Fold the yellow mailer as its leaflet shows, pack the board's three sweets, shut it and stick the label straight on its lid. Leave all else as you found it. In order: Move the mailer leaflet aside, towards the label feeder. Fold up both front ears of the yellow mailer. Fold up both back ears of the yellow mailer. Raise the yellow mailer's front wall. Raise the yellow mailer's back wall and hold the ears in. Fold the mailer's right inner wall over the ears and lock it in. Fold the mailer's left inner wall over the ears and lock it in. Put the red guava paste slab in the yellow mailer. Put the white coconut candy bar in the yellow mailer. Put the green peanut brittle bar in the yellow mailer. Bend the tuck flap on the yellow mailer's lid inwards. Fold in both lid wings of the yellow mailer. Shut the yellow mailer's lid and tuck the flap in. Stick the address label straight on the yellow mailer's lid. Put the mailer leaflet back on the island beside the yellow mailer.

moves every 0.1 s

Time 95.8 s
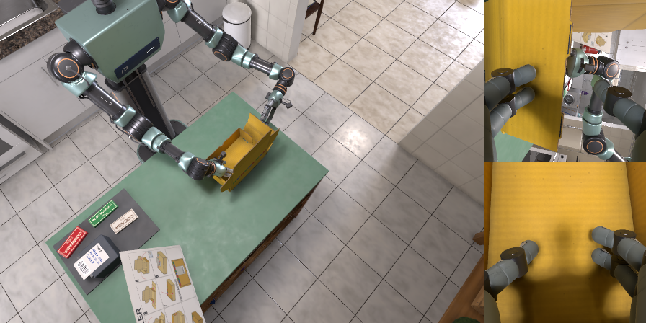C566 R483806382545581538574490434050t500466646i512532647m488533647e393758405 L521776424452519415490402483056t500536646i512465646m488462646e479753508

L487492482492505505500t500505500i500495500m500493500
L487496483492505505500
L487498482493506505500
L487501483494506504500m500497501
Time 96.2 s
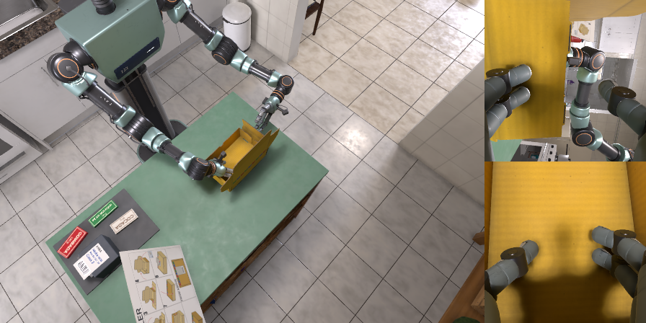C566 R483806382545581539574491434050t500466646i512532647m488533647e393757405 L515774418444507417496400494064t500541646i512461646m488458646e479751502

L490510488498506497500m500498501
L492522495502506490500m500499501
Rt500500501 L494528499504507487500
L494526499505507487500m500500501
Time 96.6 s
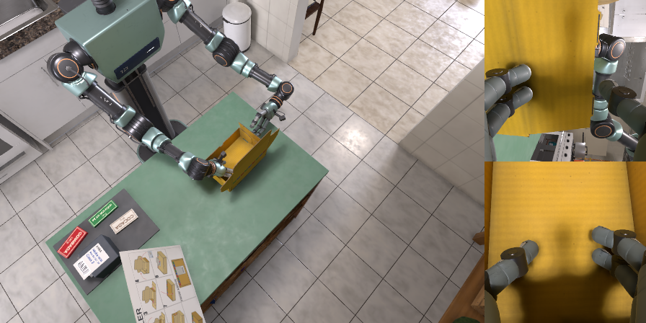C566 R483806382545581539574491434050t500466646i512532647m488534647e393757405 L512781416438516423483402494062t500541646i512460646m488464646e481747496

L495518497508505488500
L494511496510501489500m500491501
L496504494511498490500
L496503495511497490500t500498500i500501500m500499500
